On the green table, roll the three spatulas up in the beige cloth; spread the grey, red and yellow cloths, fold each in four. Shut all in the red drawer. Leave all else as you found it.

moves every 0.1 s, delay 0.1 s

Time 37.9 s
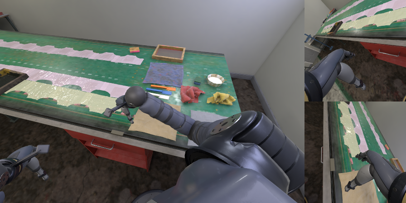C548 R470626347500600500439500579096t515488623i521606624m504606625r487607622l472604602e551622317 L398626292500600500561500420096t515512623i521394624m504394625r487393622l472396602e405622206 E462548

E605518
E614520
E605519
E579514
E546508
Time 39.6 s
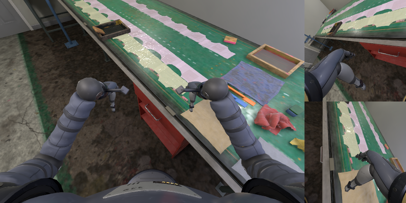C555 R544624343500600500500500600096t515488623i521606624m504606625r487607622l472604602e590620269 L454624343500600500499500400096t515512623i521394624m504394625r487393622l472396602e408620270 E500555

hold
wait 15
B498500507
B494500521
B490500537
R498499498 L498499498 B486499550
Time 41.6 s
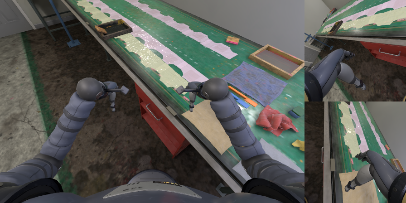C555 R544625342500600499500501600096t515488623i521606624m504606625r487607622l472604602e590620268 L454624343499600500499500400096t515512623i521394624m504394625r487393622l472396602e407620270 E500555

R497499499 L497499498 B483499560
B482499566
L500500499 B481499569
B481499568
B483499562
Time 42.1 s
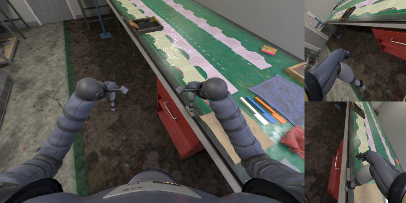C555 R544624343500600500500500600096t515488623i521606624m504606625r487607622l472604602e590620269 L454624343500600500499500400096t515512623i521394624m504394625r487393622l472396602e408620270 E500555

B485499553
B488499541
B492500526
R502500500 L502500501 B497500510
R503501500 L503500502 B500500496
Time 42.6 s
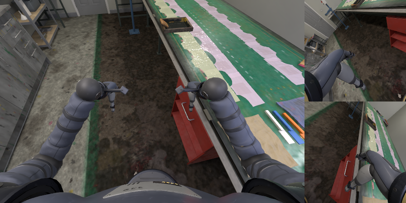C555 R544624343500600500500500600096t515488623i521606624m504606625r487607622l472604602e590620270 L454624343500600500499500400096t515512623i521394624m504394625r487393622l472396602e408620270 E500555

R502501501 B501500485
B500500475
B500500465
R501499498 L501499499 B500500455
R502500499 B500500447
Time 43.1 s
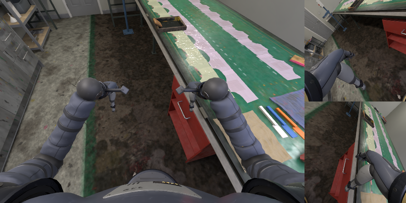C555 R545624343500600500500500600096t515488623i521606624m504606625r487607622l472604602e591620267 L454624343500600500499500400096t515512623i521394624m504394625r487393622l472396602e409620272 E500555

B500500440
L501500500 B500500434
B500500429
B500500426
B500500423
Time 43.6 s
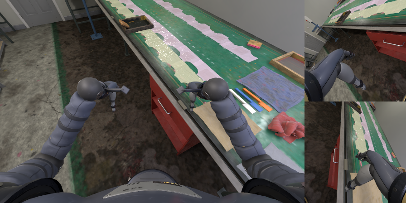C555 R545624342500600500500500600096t515488623i521606624m504606625r487607622l472604602e591620269 L455624343500600500499500400096t515512623i521394624m504394625r487393622l472396602e408620270 E500555

B500500422
B500500422
L500500500 B500500424
B500500428
B500500433
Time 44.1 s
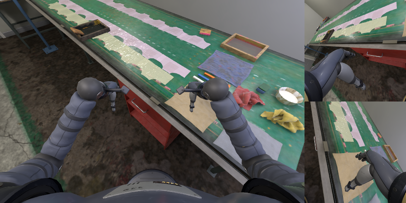C555 R545624342500600500500500600096t515488623i521606624m504606625r487607622l472604602e590620269 L455624343500600500499500400096t515512623i521394624m504394625r487393622l472396602e408620270 E500555

B500500439
B500500446
B500500454
L499500499 B500500463
B500500473
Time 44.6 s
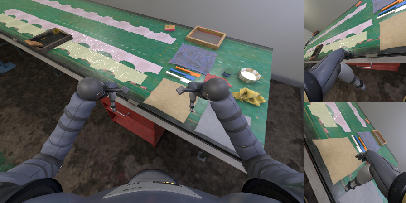C555 R545624342500600500500500600096t515488623i521606624m504606625r487607622l472604602e590620269 L455624343500600500499500400096t515512623i521394624m504394625r487393622l472396602e408620271 E500555

B500500484
R498500500 L498500500 B501500494
B509500500
B523500501
B538500501
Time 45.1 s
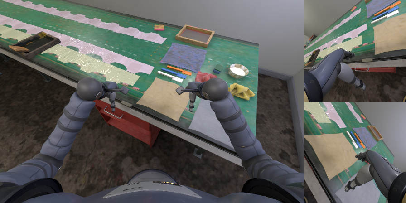C555 R544624343500600500500500600096t515488623i521606624m504606625r487607622l472604602e590621270 L454624344500600500499500400096t515512623i521394624m504394625r487393622l472396602e408621271 E500555

B548500501
B553500501
B551500500
B543500500
B529500500
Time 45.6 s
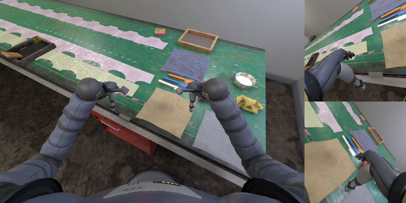C555 R544625342500600499500501600096t515488623i521606624m504606625r487607622l472604602e590620268 L454625343500600500499500400096t515512623i521394624m504394625r487393622l472396602e408620269 E500555

B513500500
B503500494
B499500482
L501499498 B499500466
R502501501 B500500452
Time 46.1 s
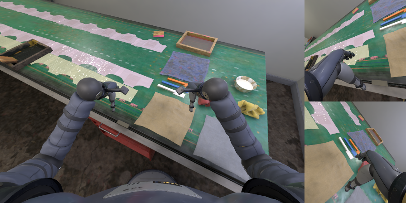C555 R545624343500600500500500600096t515488623i521606624m504606625r487607622l472604602e591621270 L454624343500600500499500400096t515512623i521394624m504394625r487393622l472396602e408620271 E500555

B500500441
R502500501 L502500501 B500500434
B500500431
B500500431
B500500435
